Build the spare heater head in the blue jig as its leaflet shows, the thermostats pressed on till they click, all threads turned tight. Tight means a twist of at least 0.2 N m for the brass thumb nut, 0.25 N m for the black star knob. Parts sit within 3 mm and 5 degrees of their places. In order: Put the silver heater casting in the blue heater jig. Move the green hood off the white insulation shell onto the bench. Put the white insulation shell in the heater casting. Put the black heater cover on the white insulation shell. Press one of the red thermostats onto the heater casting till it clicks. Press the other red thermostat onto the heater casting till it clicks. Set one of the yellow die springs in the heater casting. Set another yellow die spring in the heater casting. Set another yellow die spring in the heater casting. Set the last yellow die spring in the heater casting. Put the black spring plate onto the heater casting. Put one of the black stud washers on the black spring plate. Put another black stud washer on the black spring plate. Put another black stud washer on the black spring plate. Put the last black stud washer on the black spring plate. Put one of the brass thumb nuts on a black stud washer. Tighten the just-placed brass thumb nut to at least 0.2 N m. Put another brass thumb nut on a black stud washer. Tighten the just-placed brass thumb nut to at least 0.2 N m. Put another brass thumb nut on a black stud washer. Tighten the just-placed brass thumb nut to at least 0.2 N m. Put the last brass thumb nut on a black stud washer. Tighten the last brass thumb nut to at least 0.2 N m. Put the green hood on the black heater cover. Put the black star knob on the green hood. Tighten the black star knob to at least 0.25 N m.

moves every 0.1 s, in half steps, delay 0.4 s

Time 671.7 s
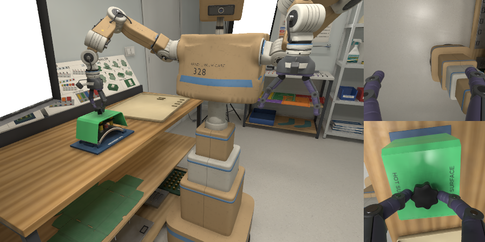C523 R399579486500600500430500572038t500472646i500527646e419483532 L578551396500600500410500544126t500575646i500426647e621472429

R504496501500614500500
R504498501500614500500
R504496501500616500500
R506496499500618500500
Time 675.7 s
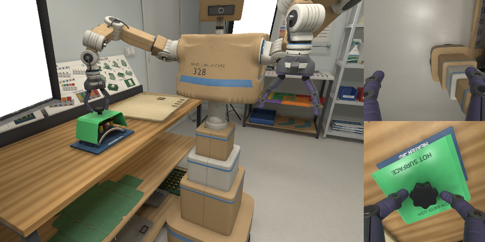C523 R399579486500600499442499418051t500466646i500533647e414490536 L578551396500600500410500544126t500575646i500426647e621472429

R502496501500386500500
R500498503500386500500
R502496501500384500500
R503496502500384500500
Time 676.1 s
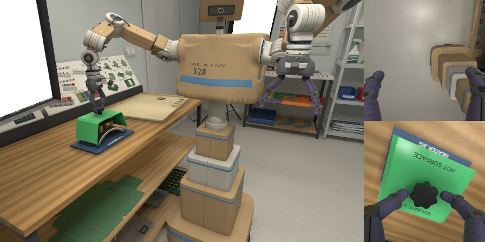C523 R399579486500600500512500401051t500466646i500533647e416486534 L578551396500600500410500544126t500575646i500426647e621472429

R503498502500384503500
R503498502499384502500e506494492
R502496501500386500500
R500496503500386500500e499502494
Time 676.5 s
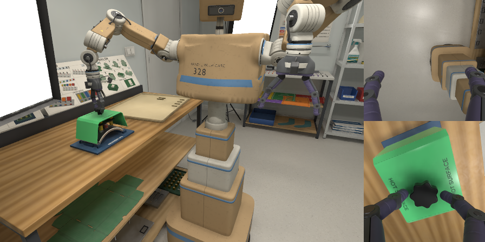C523 R399579486500600500581500441051t500466646i500533647e418483533 L578551396500600500410500544126t500575646i500426647e621472429

R500496503502384501500
R502498504500382500500e498504496
R503498502500384500500e498504496
R502498501499386502500e497508498
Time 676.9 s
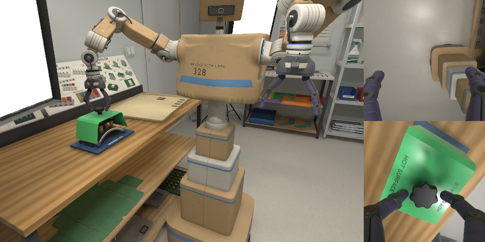C523 R399579486500600500595500530051t500466646i500533647e420481532 L578551396500600500410500544126t500575646i500426647e621472429

R502496501499384502500
R503496502500386500500e499504494
R503496502500386500500
R500498503500384500500e499504494
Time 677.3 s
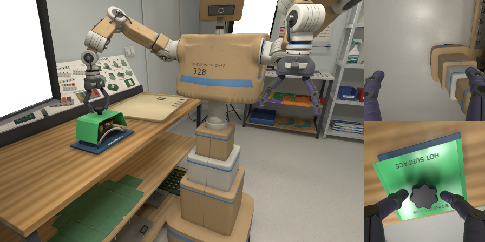C523 R399580486500600500550500586051t500466646i500533647e419482532 L578551396500600500410500544126t500575646i500426647e621472429

R502498501499382502500e499502494
R502498501500384500500e498504496
R503496502500384500500
R503498502500394500500t500505500i500495500
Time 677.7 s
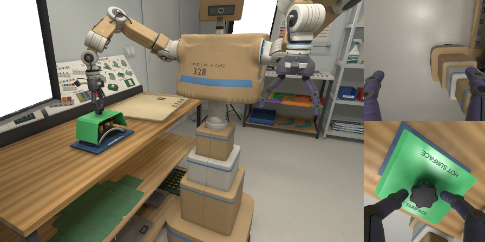C523 R399580486500600500461500592051t500466646i500533647e420481532 L578551396500600500410500544126t500575646i500426647e621472429

R502496501500434500500
Rt500506500i500495500
Rt500501500i500495500
Rt500502499i500498499
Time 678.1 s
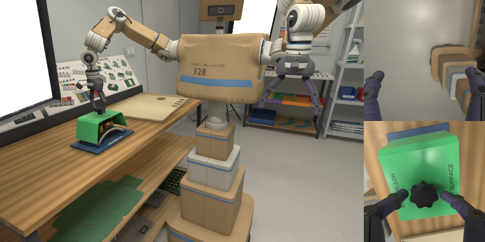C523 R399580486500600500411500545049t500467646i500533647e420480531 L578551396500600500410500544126t500575646i500426647e621472429

R500498503499500502500t500508498i500490498
Rt500515496i500482495
Rt500518495i500478493
hold
Rt500518495i500478493
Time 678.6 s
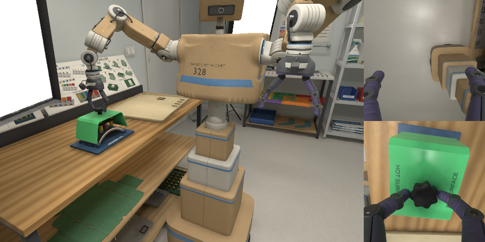C523 R399580486500600500406500535041t500470646i500527646e421480531 L578551396500600500410500544126t500575646i500426647e621472429

R502496504500510500500
R502496504500550500500
R500496503500592500500
R500496503500614500500
R500496503500616500500e485524504
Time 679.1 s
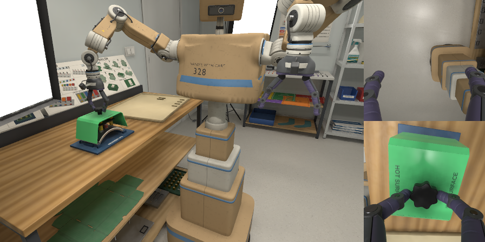C523 R399580486500600500409500541038t500471646i500526646e421480531 L578551396500600500410500544126t500575646i500426647e621472429

R500496503500614500500
R500496503500616500500
R500498503500616500500
R500496503500616500500
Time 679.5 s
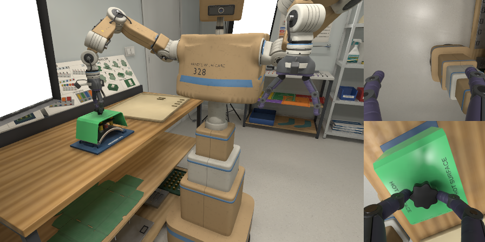C523 R399580486500600500465500594038t500471646i500526646e418483533 L578551396500600500410500544126t500575646i500426647e621472429

R500496503500614500500
R500498503500614500500
R502496504500616500500
R502496504500618500500e491520498
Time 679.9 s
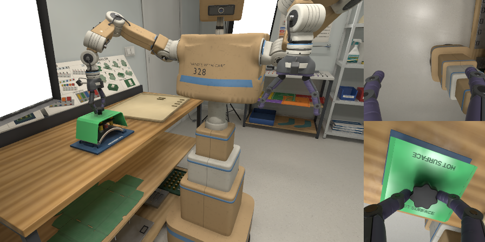C523 R399580486500600500537500593038t500471646i500526646e416486534 L578551396500600500410500544126t500575646i500426647e621472429

R502498504500616500500
R502496504500616500500e499506492
R502496504500616500500
R502498504500618500500e503498490
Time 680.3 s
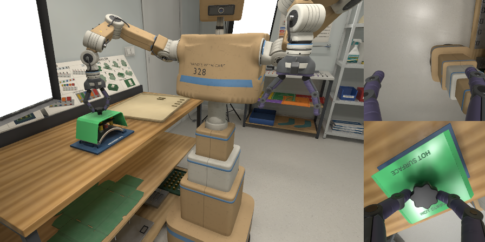C523 R399580486500600500597500526038t500472646i500527646e414490536 L578551396500600500410500544126t500575646i500426647e621472429

R502498504500614500500
R502496504501616498500
R503498502501614498500e503498490
R503498502500614500500
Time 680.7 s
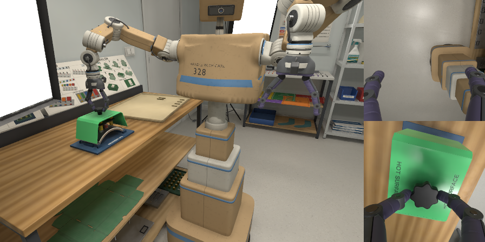C523 R399580486500600499590500456038t500472646i500527646e414491536 L578551396500600500410500544126t500575646i500426647e621472429

R503496502500618500500e502496491
R502496501500618500500
R502498501500616500500
R502498501500618500500e503498492
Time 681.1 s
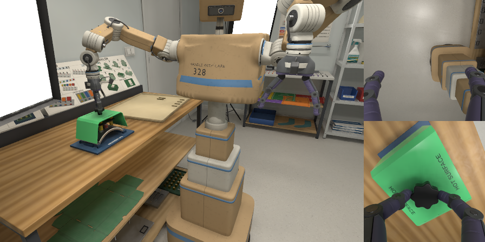C523 R399580486500600500529500404038t500472646i500527647e414491536 L578551396500600500410500544126t500575646i500426647e621472429

R500496503500616500500
R500496503500604500500
R500498503500566500500
R500496503500526500500
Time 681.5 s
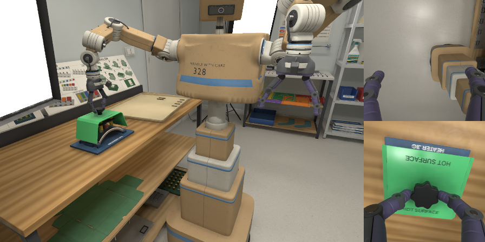C523 R399580486500600500439500420038t500472646i500527647e414491536 L578551396500600500410500544126t500575646i500426647e621472429

hold
hold
Rt500511497i500483495
Rt500503499i500495499
